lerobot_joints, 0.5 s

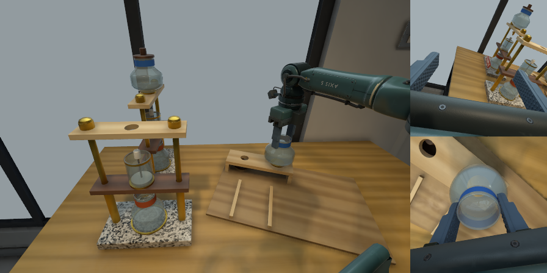R joints 121 65 -124 69 -76 90 -4, 483 -520 143, 0 0 -100, 8 -100 0, 54. L joints -1 34 37 142 -99 65 0, 399 275 269, 84 -54 -7, -52 -84 16, 110. Torso joints 257. Base. Head -28 29. Camera 110 -43 462, 78 -41 -48, -47 -88 0
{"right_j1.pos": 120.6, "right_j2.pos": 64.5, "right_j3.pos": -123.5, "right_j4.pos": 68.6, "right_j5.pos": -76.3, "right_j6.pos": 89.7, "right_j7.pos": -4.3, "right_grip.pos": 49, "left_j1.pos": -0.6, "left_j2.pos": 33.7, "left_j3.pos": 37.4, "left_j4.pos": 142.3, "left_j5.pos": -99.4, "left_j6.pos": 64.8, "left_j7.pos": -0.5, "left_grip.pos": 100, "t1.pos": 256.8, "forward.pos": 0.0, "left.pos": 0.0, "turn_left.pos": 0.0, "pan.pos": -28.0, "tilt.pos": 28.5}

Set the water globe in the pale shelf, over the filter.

{"right_j1.pos": 124.7, "right_j2.pos": 62.4, "right_j3.pos": -121.2, "right_j4.pos": 65.8, "right_j5.pos": -76.2, "right_j6.pos": 96.5, "right_j7.pos": -4.6, "right_grip.pos": 40, "left_j1.pos": -0.7, "left_j2.pos": 33.7, "left_j3.pos": 37.4, "left_j4.pos": 142.3, "left_j5.pos": -99.3, "left_j6.pos": 64.8, "left_j7.pos": -0.6, "left_grip.pos": 100, "t1.pos": 256.9, "forward.pos": 0.0, "left.pos": 0.0, "turn_left.pos": 0.0, "pan.pos": -27.9, "tilt.pos": 28.5}
